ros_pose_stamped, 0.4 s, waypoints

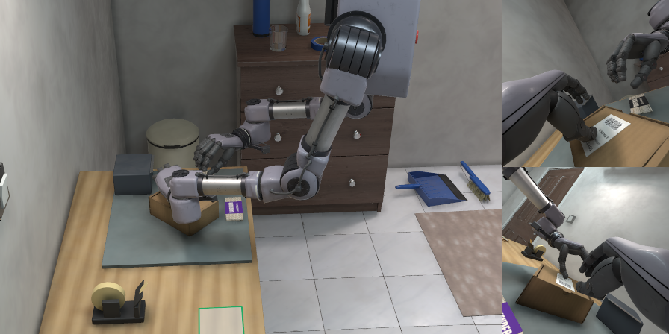R 448 -62 124, 41 66 -63, 41 48 78, 18, tips 15 31 124, 22 64 126, 5 64 126, -12 64 121, -32 65 110. L 517 18 110, 25 -63 -74, -48 58 -66, 54, tips 11 -10 124, 23 -79 125, 5 -80 125, -14 -80 121, -35 -80 110. Base. Camera -38 1642 1261, 17 -83 -54, -98 -21 0
right_pose: {position: {x: 0.4476, y: -0.0624, z: 0.1241}, orientation: {x: 0.288, y: 0.854, z: 0.421, w: 0.099}}
right_gripper: {position: 0.0178}
right_thumb: {thumb_x: 0.0154, thumb_y: 0.0308, thumb_z: 0.1245}
right_index: {index_x: 0.0219, index_y: 0.0636, index_z: 0.1255}
right_middle: {middle_x: 0.0050, middle_y: 0.0635, middle_z: 0.1257}
right_ring: {ring_x: -0.0123, ring_y: 0.0637, ring_z: 0.1214}
right_little: {little_x: -0.0318, little_y: 0.0648, little_z: 0.1096}
left_pose: {position: {x: 0.5174, y: 0.0182, z: 0.1100}, orientation: {x: -0.283, y: 0.888, z: -0.363, w: 0.023}}
left_gripper: {position: 0.0541}
left_thumb: {thumb_x: 0.0110, thumb_y: -0.0102, thumb_z: 0.1238}
left_index: {index_x: 0.0234, index_y: -0.0791, index_z: 0.1251}
left_middle: {middle_x: 0.0050, middle_y: -0.0796, middle_z: 0.1253}
left_ring: {ring_x: -0.0137, ring_y: -0.0797, ring_z: 0.1214}
left_little: {little_x: -0.0350, little_y: -0.0801, little_z: 0.1096}
base: {forward: 0.0000, left: 0.0000, turn_left: 0.000}

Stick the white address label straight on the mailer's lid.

right_pose: {position: {x: 0.4470, y: -0.0637, z: 0.1238}, orientation: {x: 0.288, y: 0.854, z: 0.421, w: 0.099}}
right_gripper: {position: 0.0181}
right_thumb: {thumb_x: 0.0153, thumb_y: 0.0308, thumb_z: 0.1245}
right_index: {index_x: 0.0220, index_y: 0.0640, index_z: 0.1256}
right_ring: {ring_x: -0.0122, ring_y: 0.0630, ring_z: 0.1212}
right_little: {little_x: -0.0322, little_y: 0.0648, little_z: 0.1096}
left_pose: {position: {x: 0.5105, y: 0.0102, z: 0.1119}, orientation: {x: -0.283, y: 0.886, z: -0.366, w: 0.020}}
left_gripper: {position: 0.0592}
left_thumb: {thumb_x: 0.0165, thumb_y: -0.0053, thumb_z: 0.1248}
left_index: {index_x: 0.0231, index_y: -0.0793, index_z: 0.1251}
left_ring: {ring_x: -0.0135, ring_y: -0.0798, ring_z: 0.1214}
left_little: {little_x: -0.0354, little_y: -0.0802, little_z: 0.1096}
base: {forward: 0.0000, left: -0.0001, turn_left: 0.000}
